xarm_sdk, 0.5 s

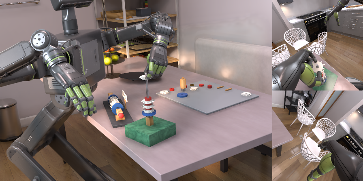R 299 -463 267, 0 0 -100, 94 -35 -1, 96, tips 15 -12 123, 21 106 124, 4 106 125, -13 107 122, -28 104 102. L 382 -83 249, -39 -18 -90, -42 91 0, 20, tips 17 -22 106, 17 -70 108, 6 -45 65, -10 -42 58, -21 -41 52. Base. Camera 816 -1284 604, -35 89 -30, 93 35 -8
right.set_servo_cartesian([299.1, -462.6, 266.9, -179.7, -0.1, 69.7])
right.set_gripper_position(850)
right.move_thumb(14.9, -12.0, 123.1)
right.move_index(21.1, 105.6, 124.2)
right.move_middle(4.0, 106.3, 125.3)
right.move_ring(-12.5, 106.7, 121.6)
right.move_little(-28.1, 104.4, 102.2)
left.set_servo_cartesian([382.0, -83.2, 248.6, 179.7, -25.7, -154.8])
left.set_gripper_position(179)
left.move_thumb(16.9, -22.3, 106.5)
left.move_index(17.0, -70.1, 107.8)
left.move_middle(6.4, -44.9, 64.8)
left.move_ring(-9.6, -41.7, 57.6)
left.move_little(-21.3, -41.1, 52.4)
base.move(0.0, 0.0, 0.0)

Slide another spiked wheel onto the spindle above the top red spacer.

right.set_servo_cartesian([299.1, -462.5, 266.9, -179.7, -0.1, 69.7])
left.set_servo_cartesian([381.9, -83.4, 181.7, 179.7, -25.7, -154.8])
left.set_gripper_position(44)
left.move_thumb(17.0, -24.6, 105.3)
left.move_index(17.6, -65.5, 106.5)
left.move_middle(6.4, -44.1, 65.4)
left.move_ring(-9.7, -41.9, 57.5)
left.move_little(-21.1, -40.3, 53.2)
